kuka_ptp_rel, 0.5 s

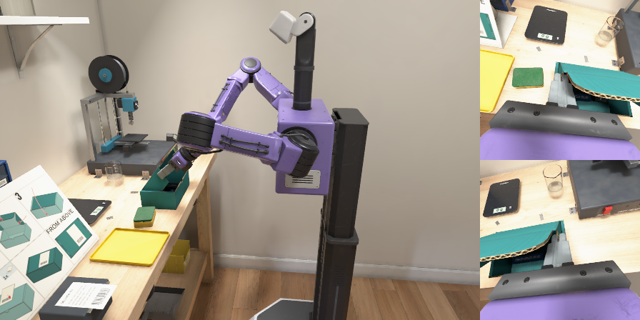R joints 134 37 38 127 29 61 90, 549 -162 146, 76 0 -65, 1 -100 2, 2. L joints 112 23 63 115 24 84 81, 549 33 146, 77 0 -64, -1 -100 -1, 2. Torso joints 783. Base. Camera 121 1158 670, 11 -92 -37, -99 -12 -1

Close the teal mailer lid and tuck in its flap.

R: PTP_REL {A1 0.08, A2 0.72, A3 1.06, A4 -1.20, A5 4.71, A6 -1.23, A7 -3.83}
R: GRIP(26.0)
L: PTP_REL {A1 0.05, A2 0.33, A3 1.06, A4 -1.38, A5 3.50, A6 -0.87, A7 -2.80}
L: GRIP(25.9)
